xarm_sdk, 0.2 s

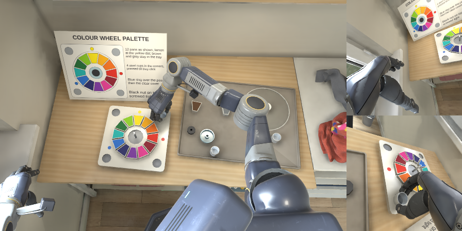R 538 -73 800, -1 -1 -100, -45 89 0, 28, tips 15 22 125, 24 65 125, 5 65 125, -10 43 56, -22 42 51. L 316 354 1052, 0 0 -100, -100 0 0, 96, tips 15 12 123, 21 -106 124, 4 -106 125, -13 -107 122, -28 -104 102. Base. Camera 70 39 1847, 39 -13 -91, -33 -95 0
right.set_servo_cartesian([537.7, -73.1, 799.9, -179.8, -1.0, -153.0])
right.set_gripper_position(247)
right.move_thumb(14.8, 22.4, 124.5)
right.move_index(23.6, 65.1, 125.5)
right.move_middle(5.5, 65.5, 125.5)
right.move_ring(-10.0, 43.0, 56.0)
right.move_little(-21.8, 41.6, 50.7)
left.set_servo_cartesian([315.9, 354.2, 1051.8, 179.9, -0.2, -90.0])
left.set_gripper_position(850)
left.move_thumb(15.0, 12.0, 123.1)
left.move_index(21.1, -105.7, 124.2)
left.move_middle(4.0, -106.2, 125.3)
left.move_ring(-12.6, -106.9, 121.5)
left.move_little(-28.2, -104.4, 102.2)
base.move(0.0, 0.0, 0.0)

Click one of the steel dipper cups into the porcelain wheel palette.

right.set_servo_cartesian([537.4, -74.0, 798.8, -179.7, -1.1, -153.0])
right.set_gripper_position(288)
right.move_thumb(14.8, 20.0, 124.5)
right.move_index(23.6, 68.7, 125.4)
right.move_middle(5.5, 69.1, 125.4)
right.move_ring(-10.2, 43.2, 55.8)
right.move_little(-21.4, 41.6, 50.7)
left.set_servo_cartesian([316.0, 354.0, 1051.6, 179.9, -0.1, -90.0])
base.move(-0.1, -0.1, 0.0)
